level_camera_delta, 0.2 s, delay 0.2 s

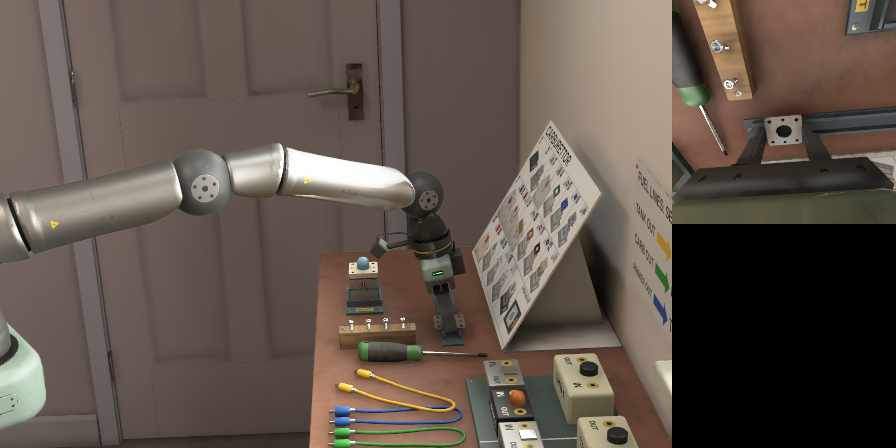R 147 819 1706, 18 98 0, 1 0 100, 50. Base. Camera 845, -2 35 94, 100 5 0

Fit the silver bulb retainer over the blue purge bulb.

R466461529500500500497 B500500500
